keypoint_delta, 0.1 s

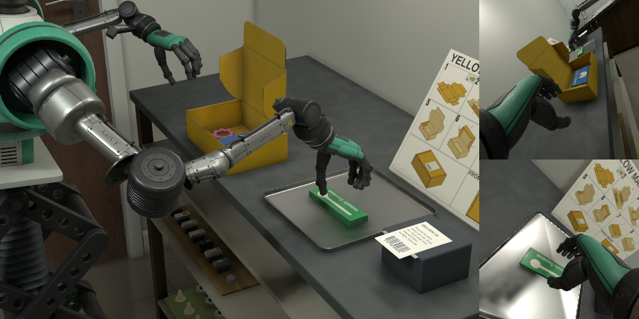R 177 802 1454, 0 100 0, 87 0 48, 58, tips 15 10 124, 21 83 125, 4 83 126, -12 83 122, -27 86 109. L -177 734 1929, 33 91 -24, -73 40 55, 55, tips 15 -12 125, 21 -82 126, 4 -82 125, -12 -83 122, -27 -84 109. Base. Camera 1679, -2 45 89, 100 3 0

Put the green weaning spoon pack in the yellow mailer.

R498511498496500497506500502t500497500i500503500m500503500r500503500l500502500 L500500500i500500500r500500500l500500500 B500500500
